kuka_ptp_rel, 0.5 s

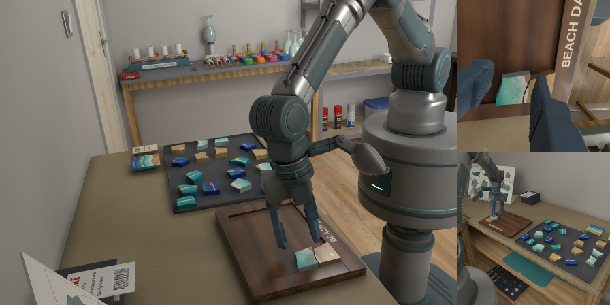R joints -28 48 79 10 63 -51, 551 326 63, -22 5 -97, -94 26 23, 47. Torso joints 90. Base. Camera 856 878 515, -25 -88 -40, -95 30 -8

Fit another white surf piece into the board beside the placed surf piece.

PTP_REL {A1 9.77, A2 -9.21, A3 18.33, A4 -4.37, A5 -7.31, A6 -18.00}
